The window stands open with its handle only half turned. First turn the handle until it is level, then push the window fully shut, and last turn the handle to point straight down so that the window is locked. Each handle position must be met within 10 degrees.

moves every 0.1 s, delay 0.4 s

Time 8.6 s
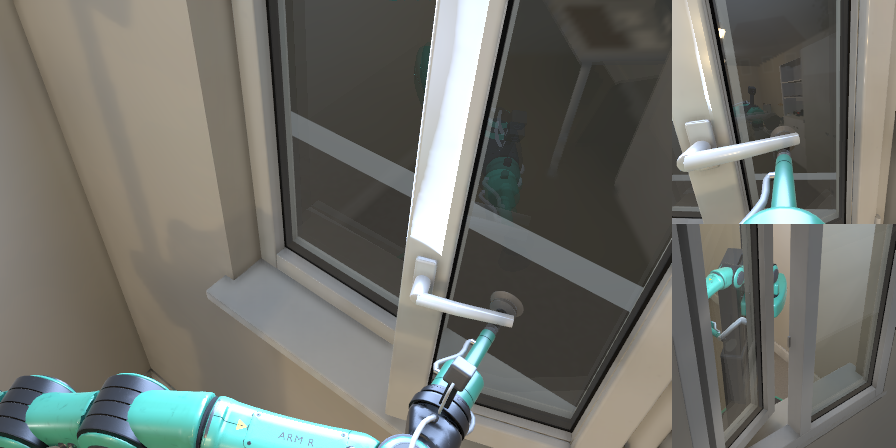C545 R558661378556499583583502444040e441666339

R487524504497496500500
R486535502497499501500
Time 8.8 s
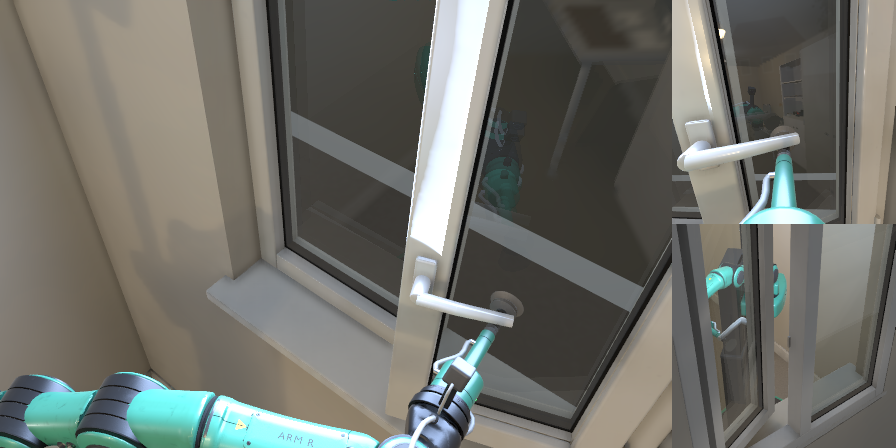C545 R558661377556498583583502444040e441666339

R484533501498502501500
R479522499499506501500
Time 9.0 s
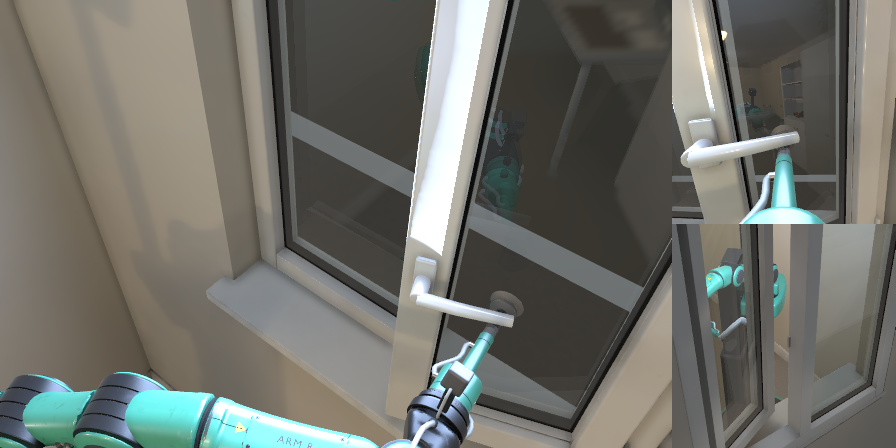C545 R557661377554497584584500446040e441666339

R472515498500509501500
R466510500499509501500
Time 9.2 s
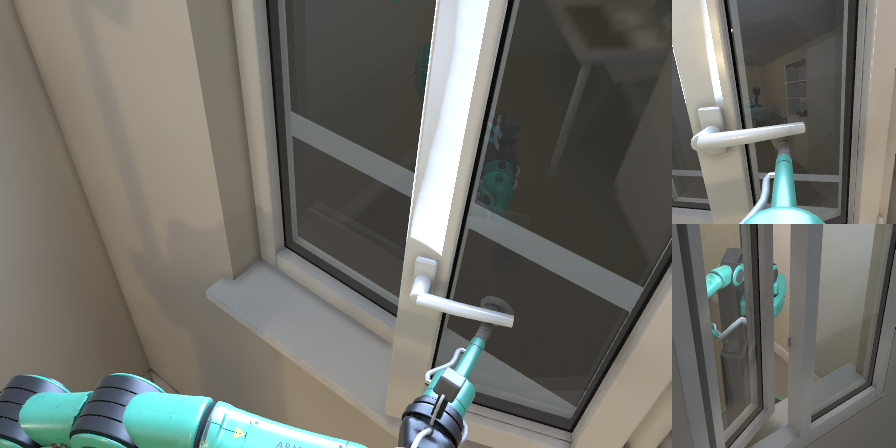C545 R554668378553499585585500447040e440664339

R463508504499507501500
R466506507
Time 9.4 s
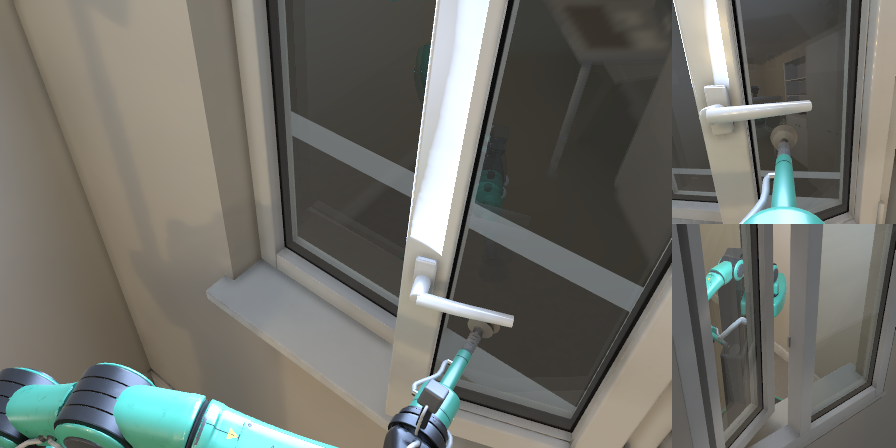C545 R550674377556499583583500444040e435657340

R472504510499497500500
R482502510499493500500
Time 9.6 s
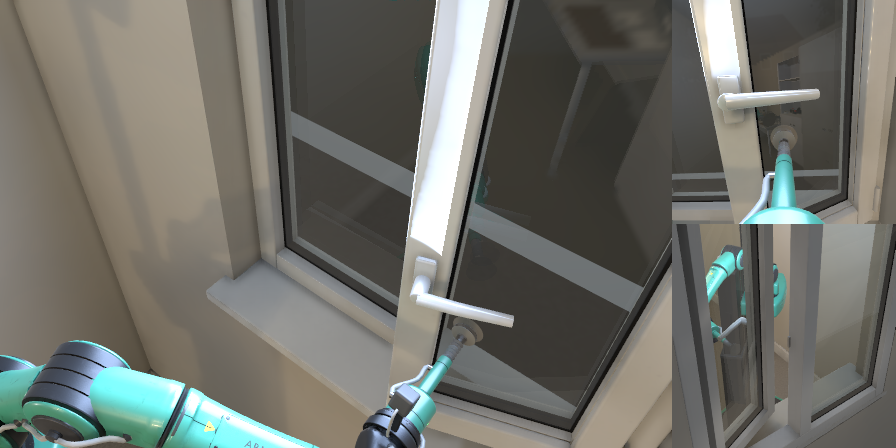C545 R541676377563500578578500437040e428648341

R490501508500492500500
R495500507500493500500
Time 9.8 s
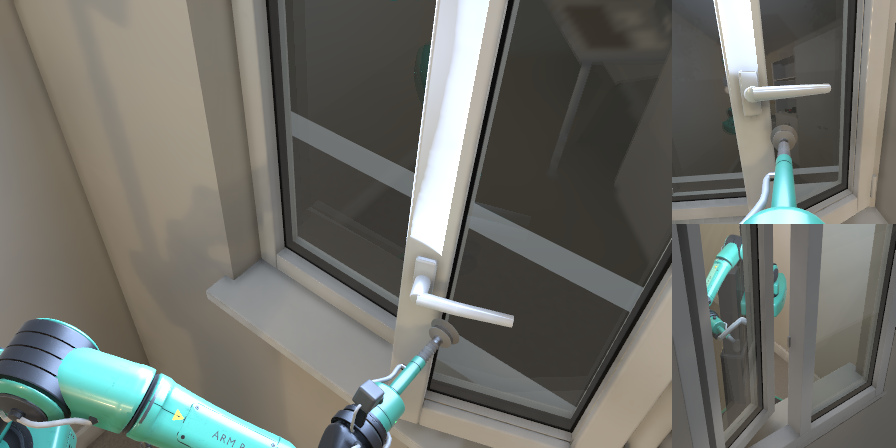C545 R534677378564500576576500436040e422642343

R497499506500493500500
R498498506500493500500
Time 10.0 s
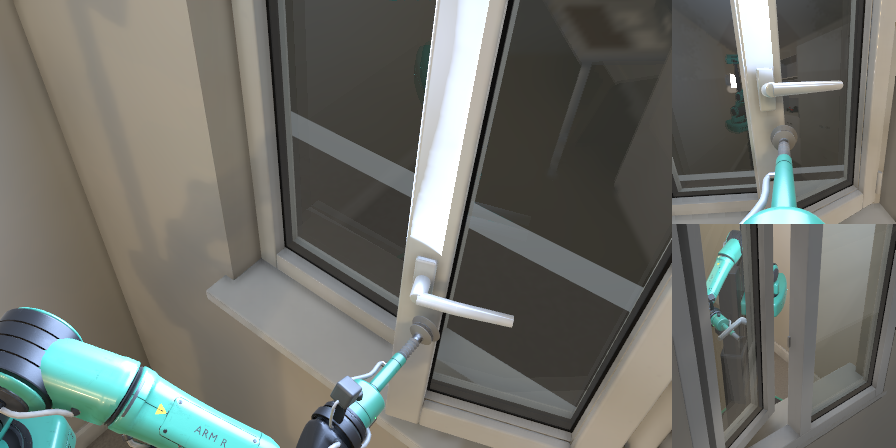C545 R531678380560500580580500440040e421641343

R498500506500493500500
R499500505500493500500
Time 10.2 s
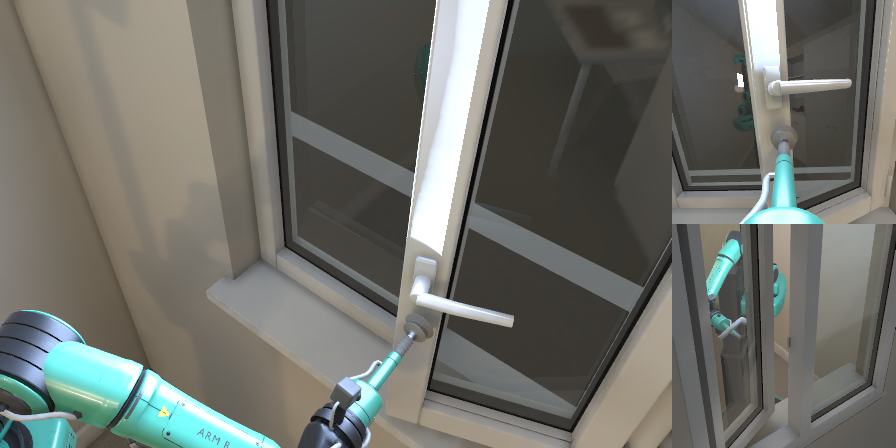C545 R531678381556500583583500444040e422642342

R499499505500493500500
R499499505500493500500
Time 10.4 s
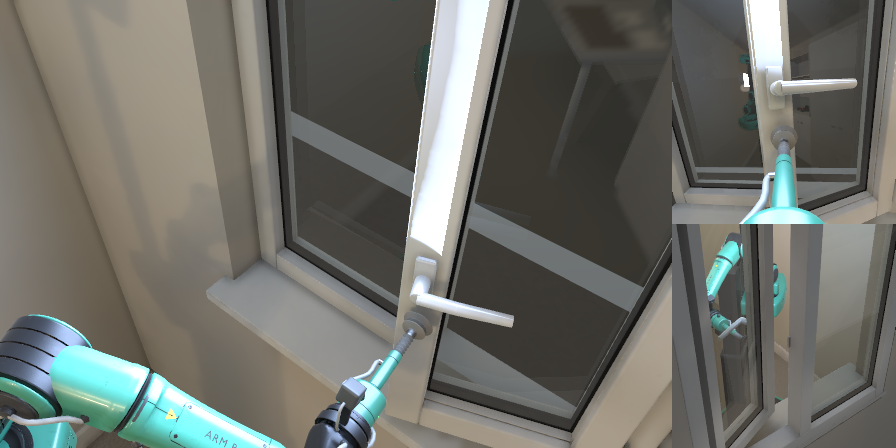C545 R531678382553500585585500447040e424644342

R499499505500494500500
R499500505500494500500
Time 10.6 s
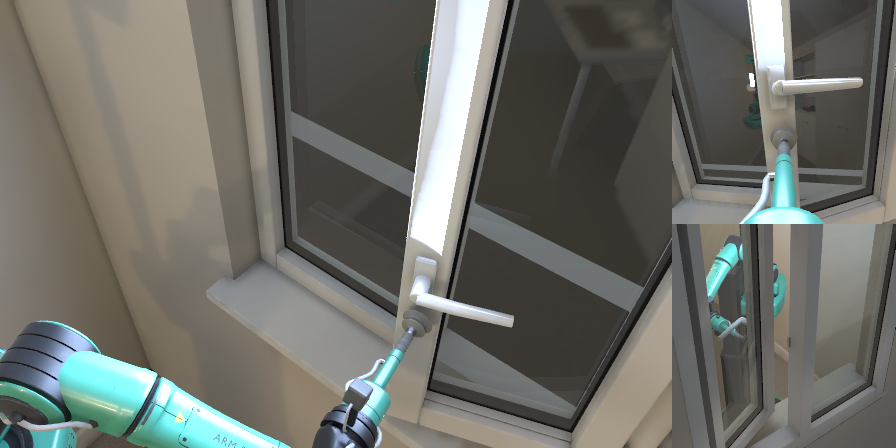C545 R531678382549500587587500451040e426646341

R499499505500493500500
R500499505499493500500
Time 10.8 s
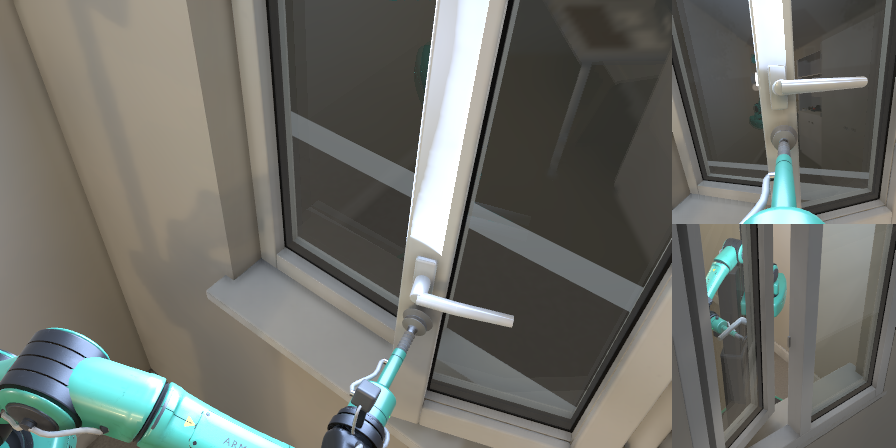C545 R531678383543500590590500457040e428648341

R500499506500494500500
R500499508
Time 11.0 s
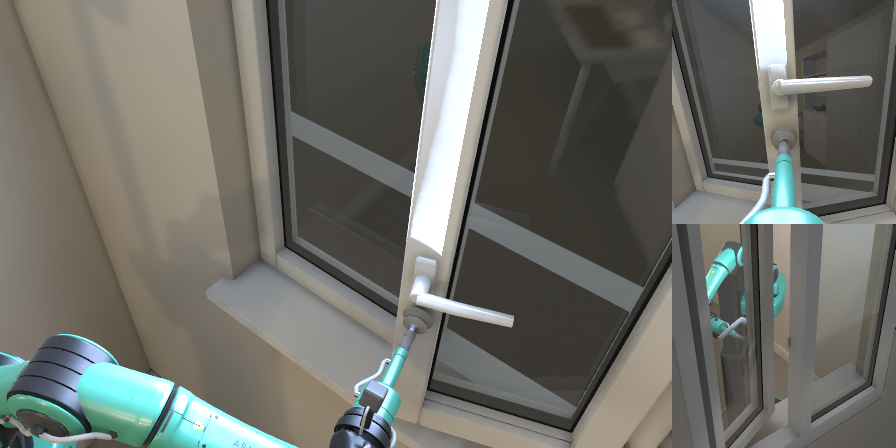C545 R531678384541500591591500459040e430650340

R501499511
R504498515500503499500
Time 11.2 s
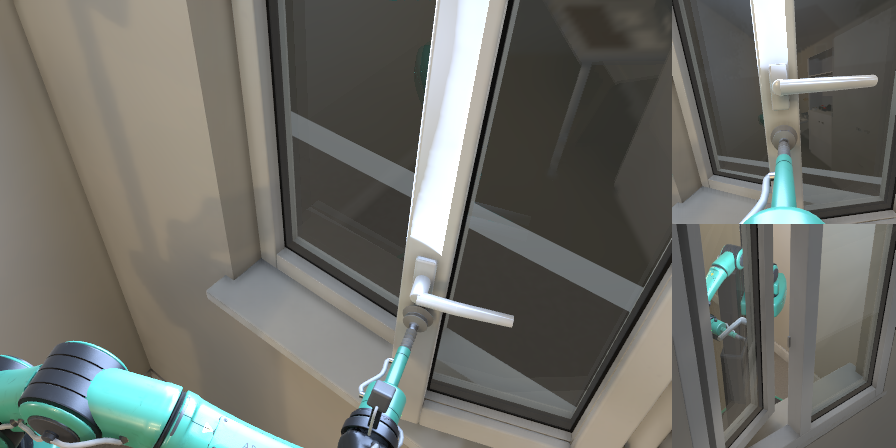C545 R531678385536500593593500464040e433653340

R506499520500506499500
R508499524500508500500
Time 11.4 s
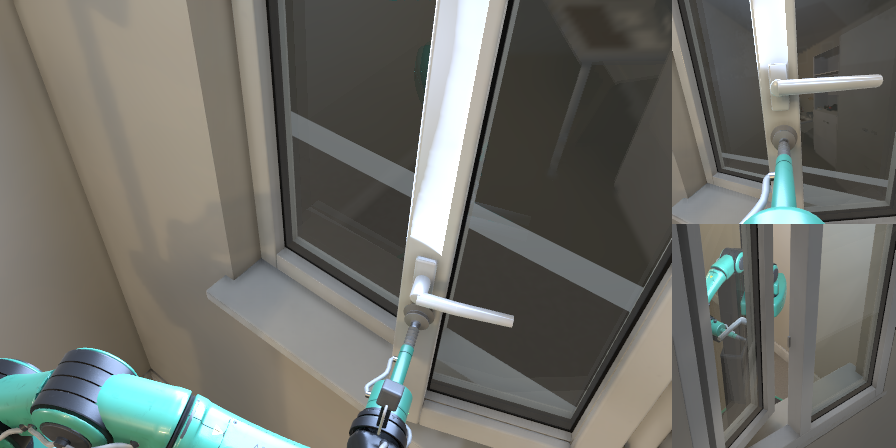C545 R532678386533500594594501467040e434655340

R509499527500508500500
R510499528500509500500
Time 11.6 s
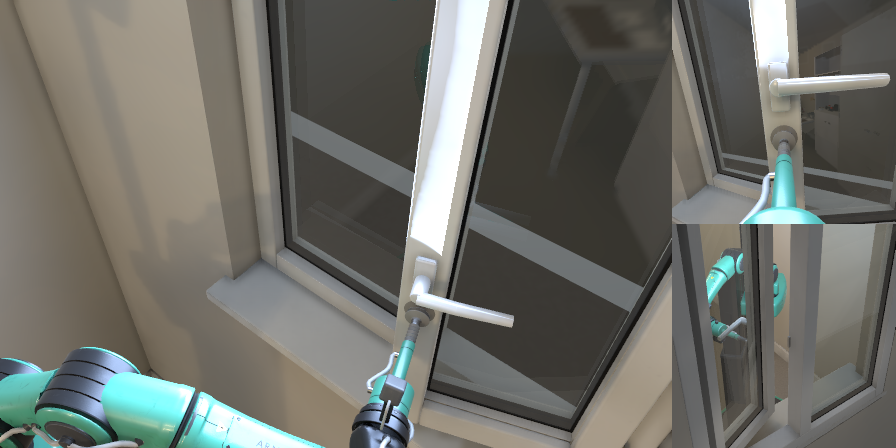C545 R533678389535500593593500465040e434655341

R511499527500509500500
R511499525499509500500
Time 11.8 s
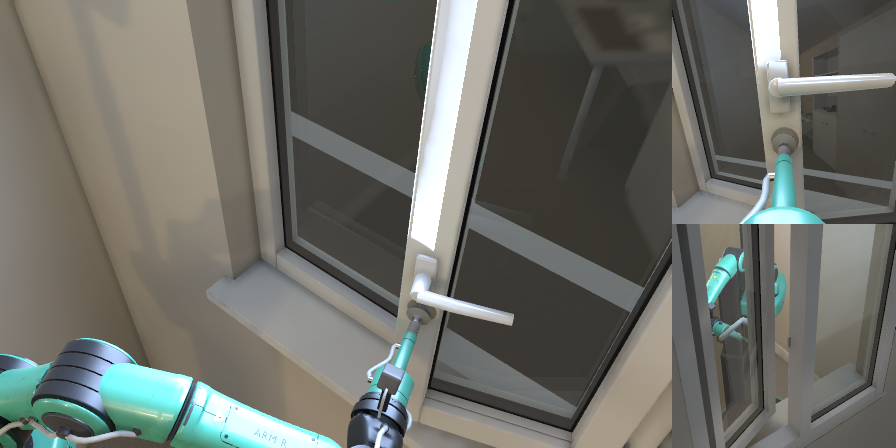C545 R534678392539500592592500461040e433652344

R512500522499509500500
R511499520500508500500
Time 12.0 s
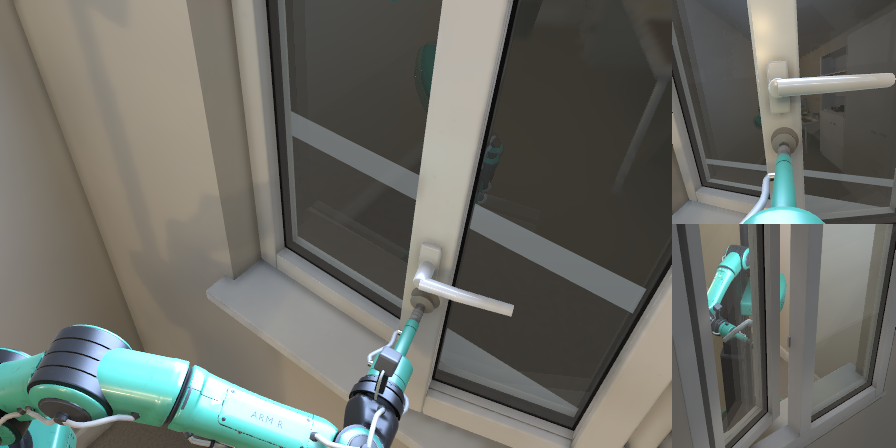C545 R537678398545500589589500455040e431650347

R510500517500507500500
R508499515500506500500
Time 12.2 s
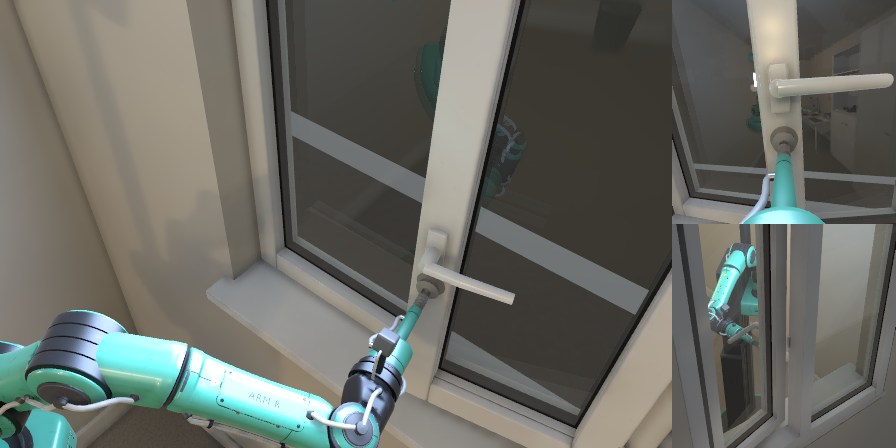C545 R539678403550500586586500450040e430649350

R507499513500505500500
R505499511500504500500
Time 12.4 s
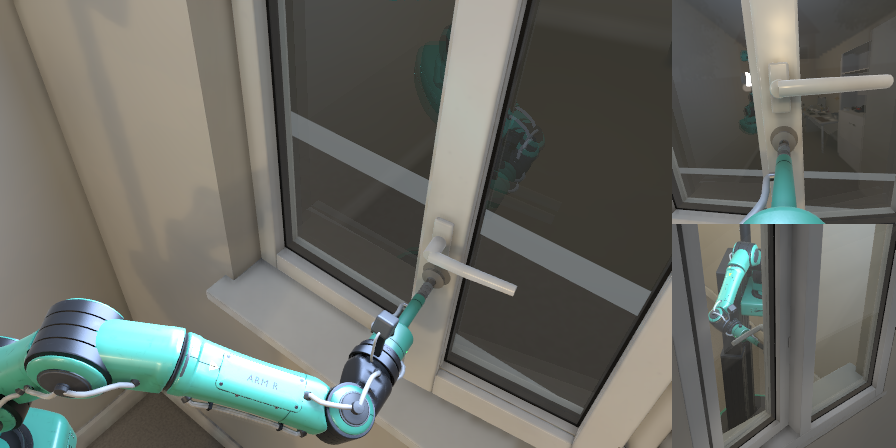C545 R542678407556500583583500444040e429648353

R504499509
R503499507500502500500
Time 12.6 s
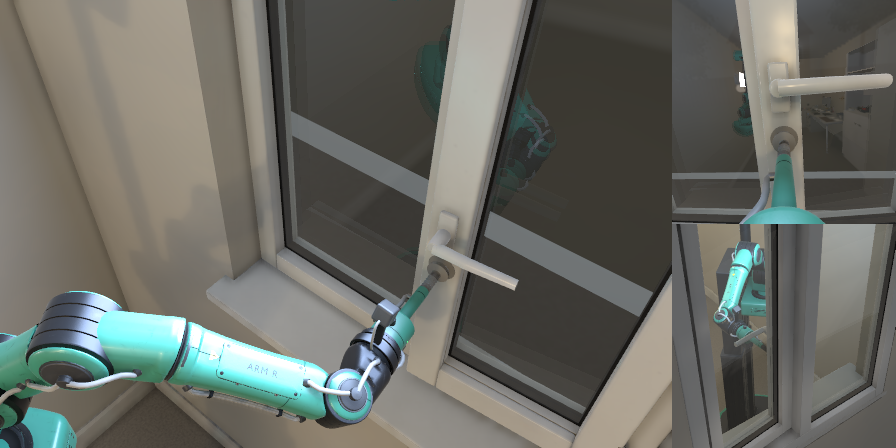C545 R544678410560500580580500440040e429647355

R504499507
R504499508
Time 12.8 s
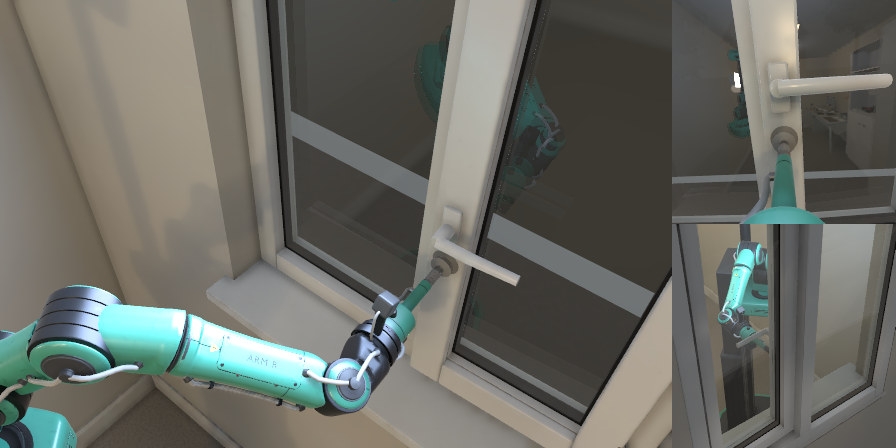C545 R545678412562500579579500438040e429647356

R506499510
R507499512
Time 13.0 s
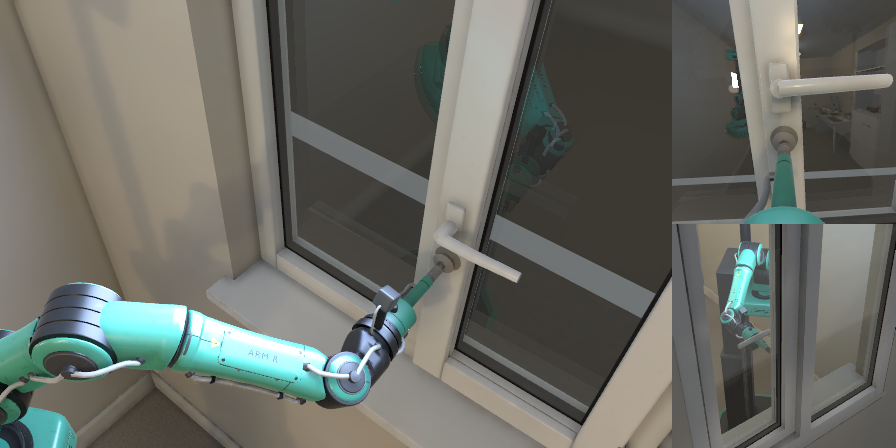C545 R546678413563500578578500437040e429647357

R508499512
R506499510
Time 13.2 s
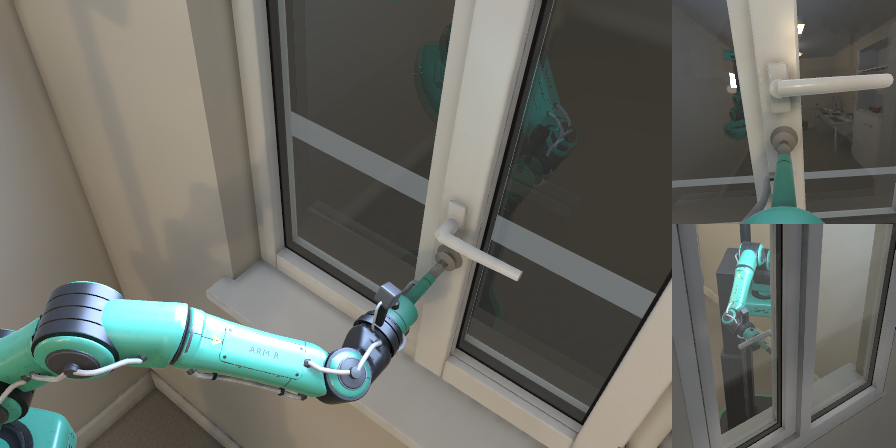C545 R547678414563500578578500437040e430648358

R504499507
hold
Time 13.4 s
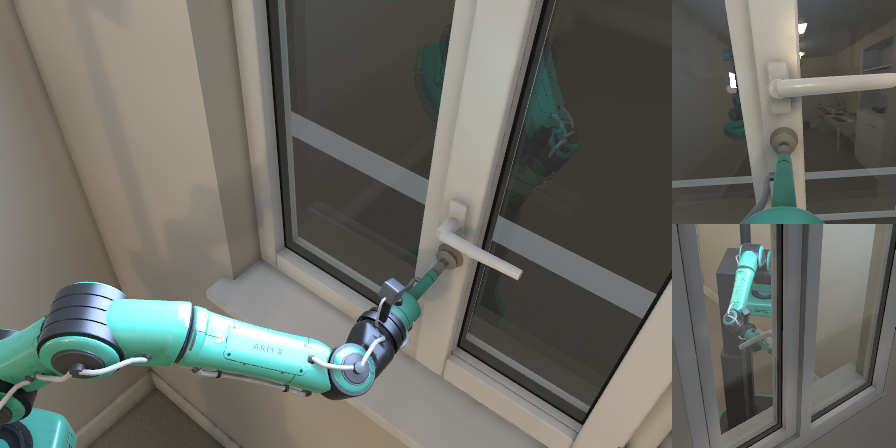C545 R549678416563500578578500437040e431649359

hold
R499499501
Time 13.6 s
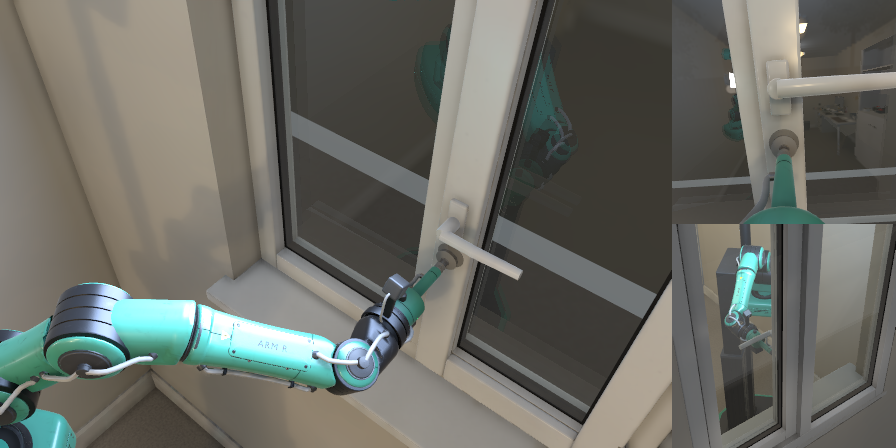C545 R549678417563500578578500437040e432650359

R495498494500499499500
R487497481501499498500
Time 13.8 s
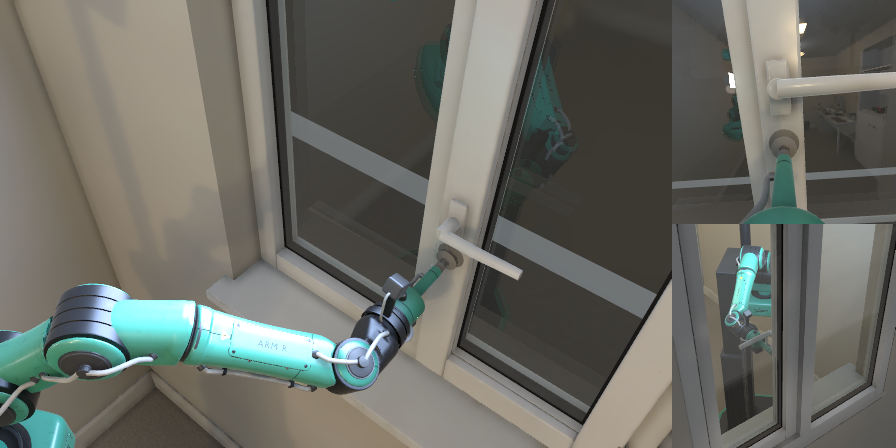C545 R549678417563500578578500437040e432650359

R479496469503500498500
R475495461503500498500
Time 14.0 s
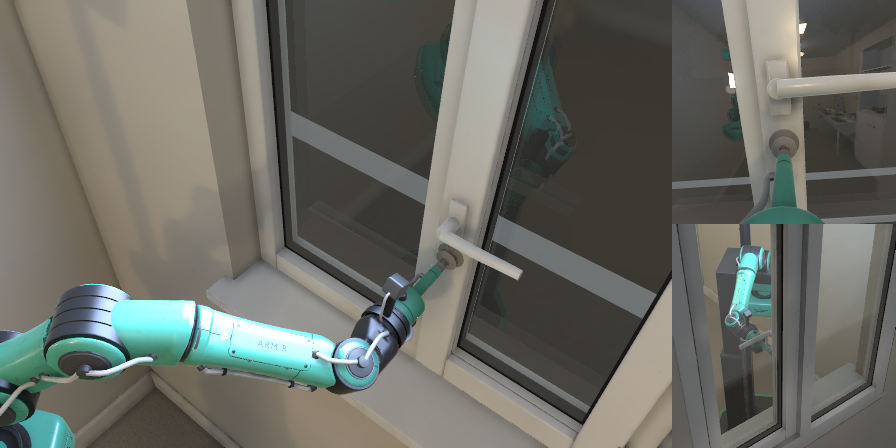C545 R549678417563500577577500437040e431650359

R475493461503499498500
R483488465502499497500
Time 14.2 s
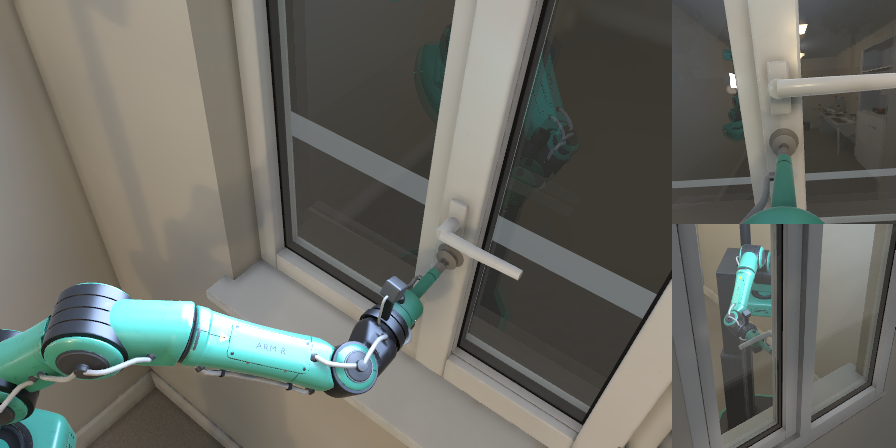C545 R546677412563498578578500437040e430648358

R492484472502500498500
R503475477502500498500
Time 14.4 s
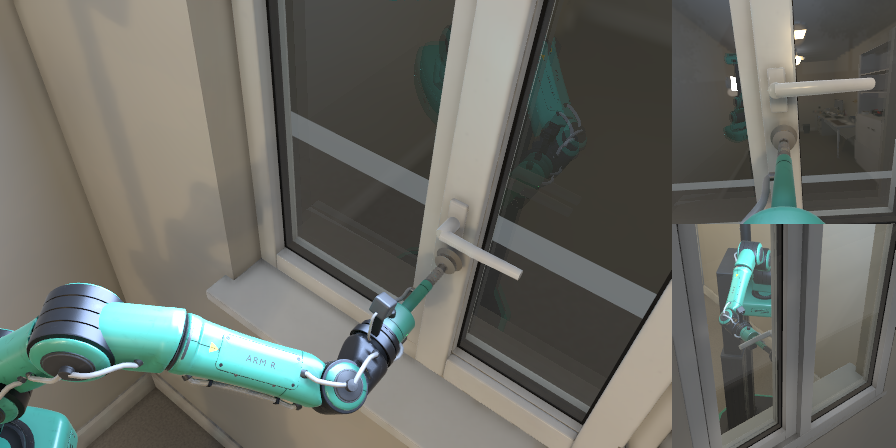C545 R541676404563495578578500437040e427645354

R511467480502500498500
R519461481502500498500
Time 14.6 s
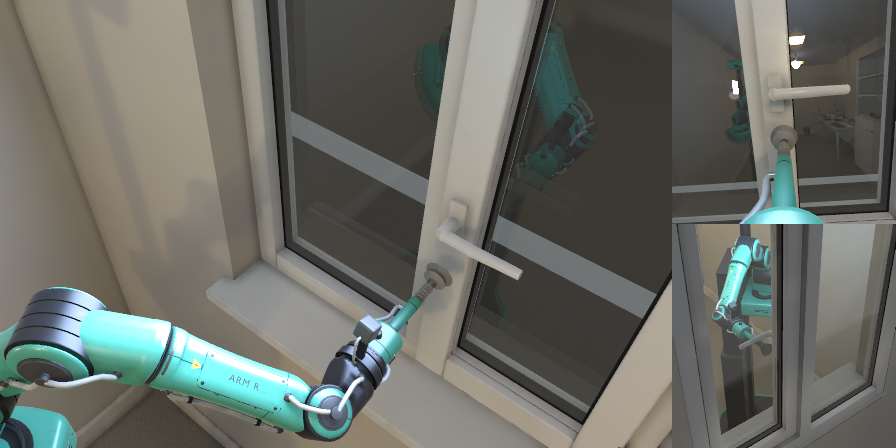C545 R539674396563493578578500437040e425643351

R522457481503500498500
R522458483503500498500
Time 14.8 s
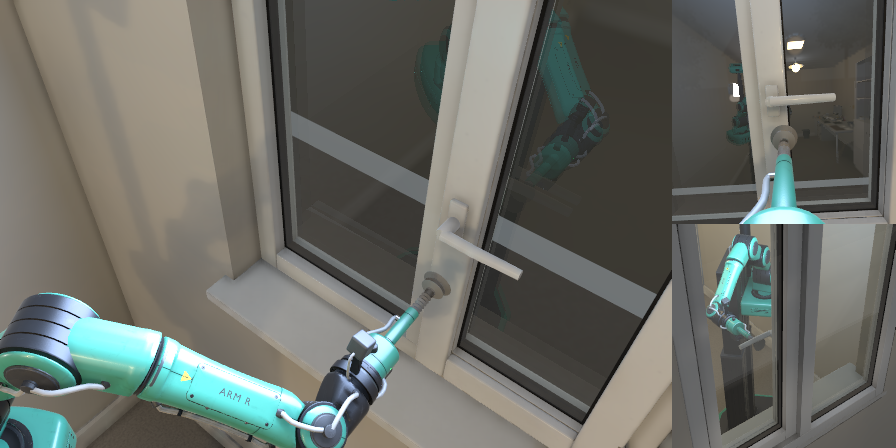C545 R540668391563491577578500437040e424643349

R520463487502500498500
R519472496
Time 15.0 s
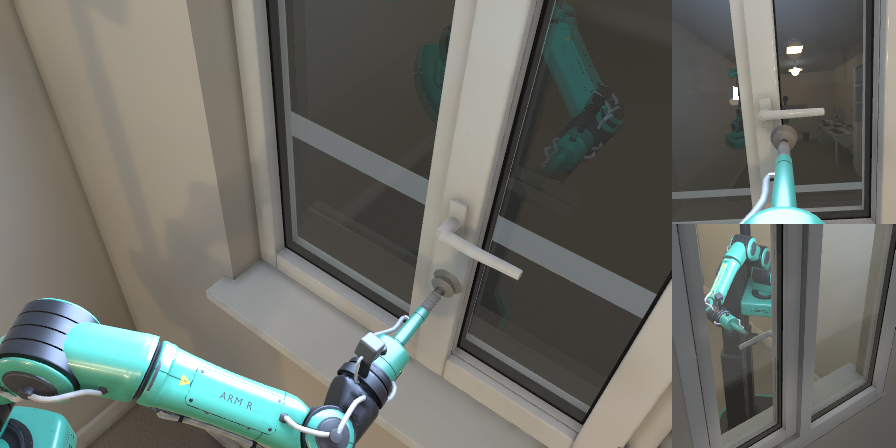C545 R543662388562489577578500437040e425644347

R519481505501501499500
R520489516501502499500
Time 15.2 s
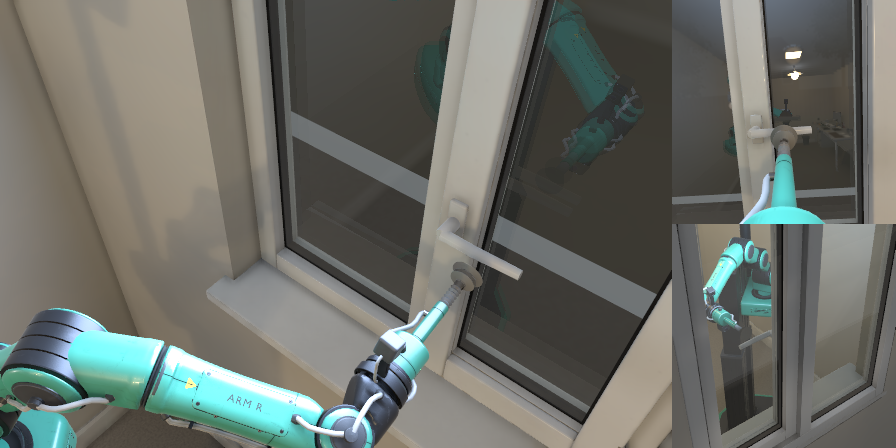C545 R548653384562487577578500438040e428647345

R521495523501502499500
R520499526
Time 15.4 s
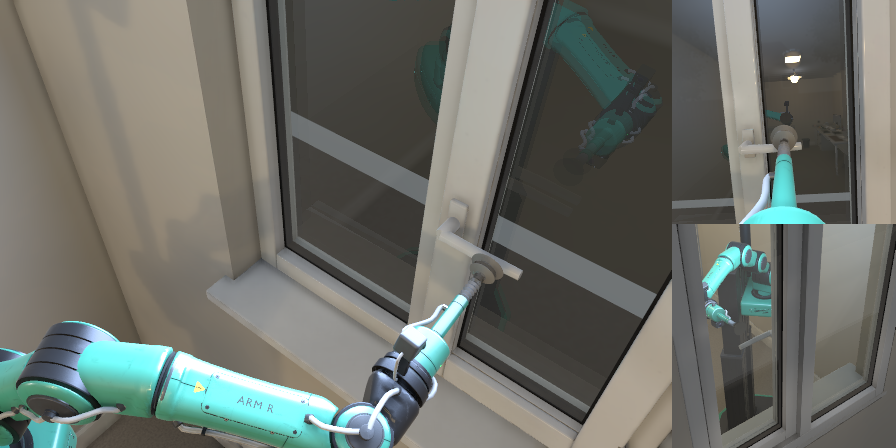C545 R553647382562486577578500438040e432651344

R518503523
R512508518
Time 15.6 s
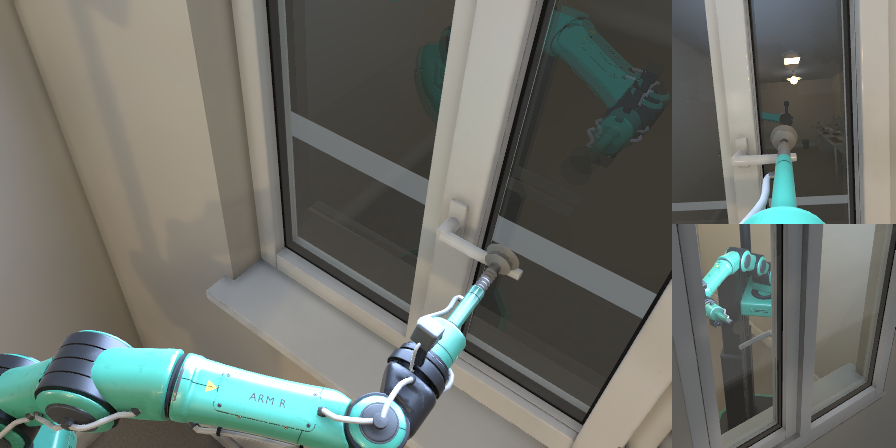C545 R558645386563485577577500437040e435655345

R507513511
R502515506
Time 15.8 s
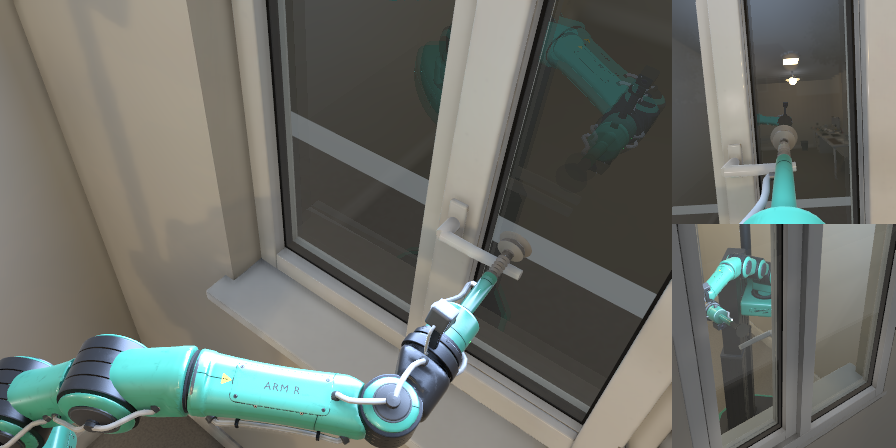C545 R563645392563485577577500437040e439661347

R501517503500499500500
R502521503
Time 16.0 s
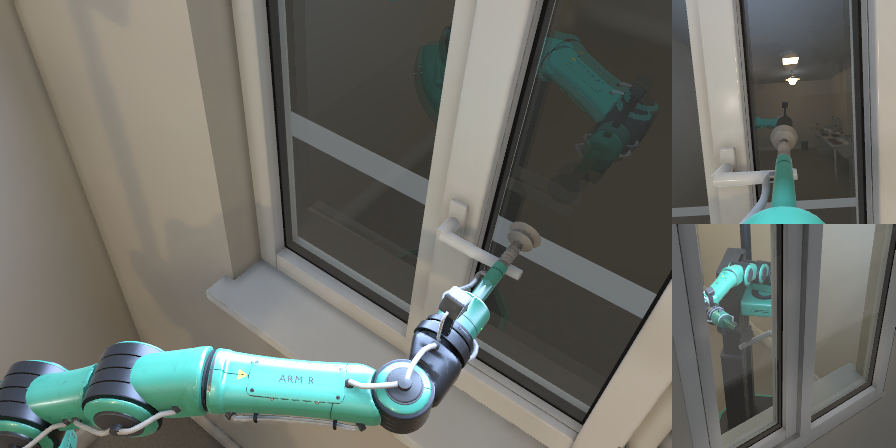C545 R565646394563485576577500437040e443666349

R506526504500500500500
R506533506500502500500
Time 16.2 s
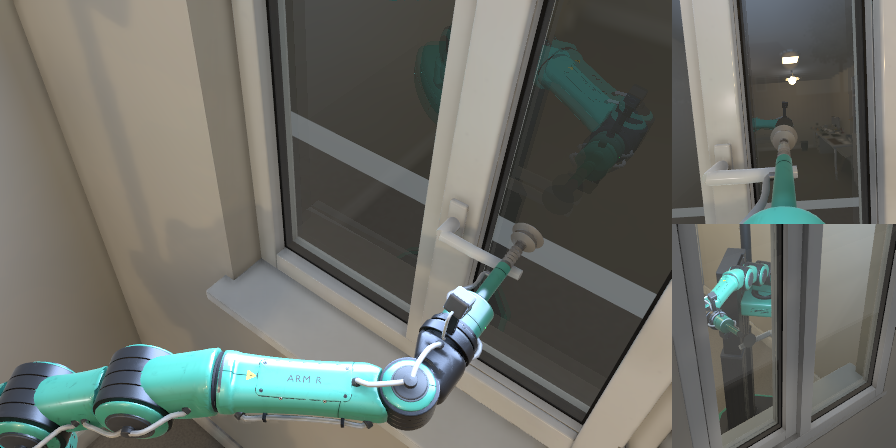C545 R566650395563485576577500436040e443668350

R506545507500503502500
R503555511499504504500
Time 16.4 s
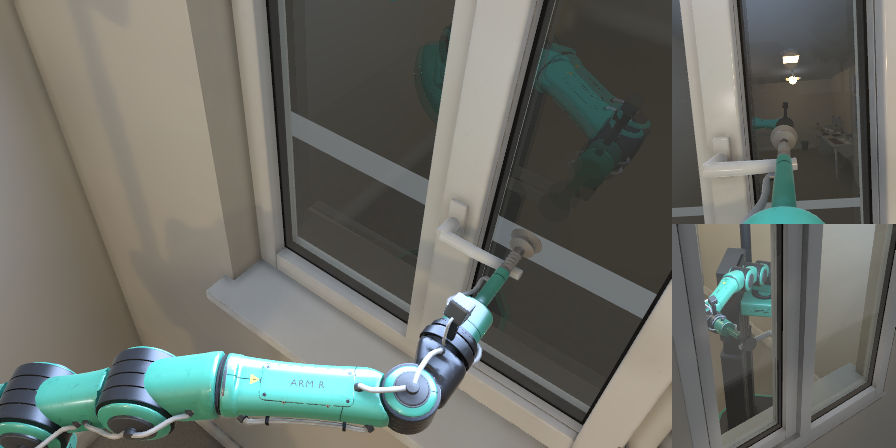C545 R566652396562484577578500437040e444670350

R499556513499504504500
R494553516498502505500
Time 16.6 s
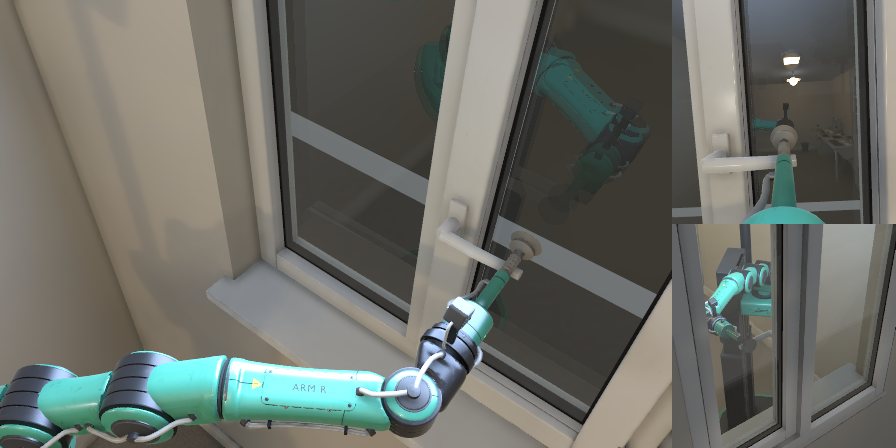C545 R566654395563483576577498436040e445670350

R489551520496500506500
R485545522495498507500
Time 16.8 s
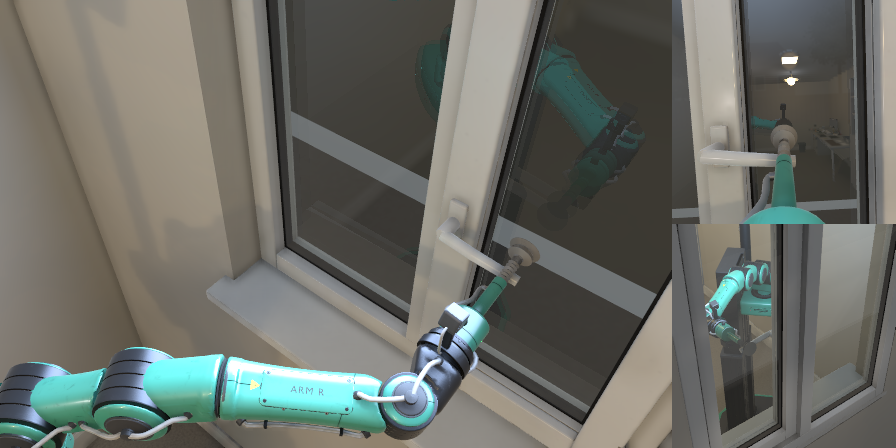C545 R566659395565485574575498434040e443666351

R481540523495495507500
R476536525495493506500
